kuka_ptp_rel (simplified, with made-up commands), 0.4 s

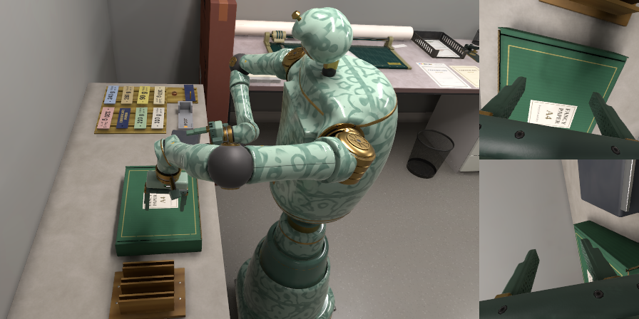R joints 63 54 -122 130 -12 -109 60, 413 -227 963, 99 2 -17, -17 -1 -99, 60. L joints 109 21 -125 95 115 -68 -1, 495 113 976, 10 0 -99, 99 2 10, 90. Torso joints 384. Base. Camera 436 915 1823, -14 -76 -63, -99 11 9

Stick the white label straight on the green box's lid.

END
